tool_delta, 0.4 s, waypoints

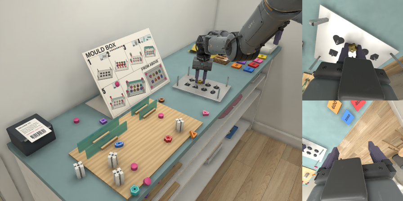R 604 457 1203, 0 100 0, 98 0 21, 94. L 262 628 1107, 0 100 0, 97 0 -26, 26. Base. Camera 655, 0 57 82, 100 -1 0

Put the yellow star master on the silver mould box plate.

R500500500 L499500500500499500515 B500500500
